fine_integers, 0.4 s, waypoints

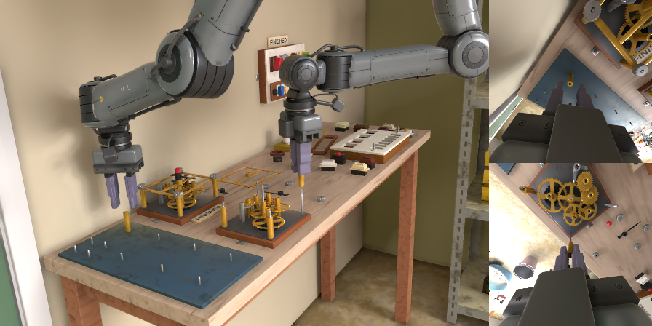R 230 -68 119, 0 0 -100, 87 -49 0, 11. L 540 175 72, 0 0 -100, -87 -50 0, 28. Base. Camera -260 836 455, 55 -78 -30, -82 -56 -6
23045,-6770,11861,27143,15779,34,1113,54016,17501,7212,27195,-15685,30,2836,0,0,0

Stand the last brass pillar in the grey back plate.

23035,-6795,10856,27147,15779,38,0,54063,17496,5248,27200,-15687,30,2836,-3,-1,-1
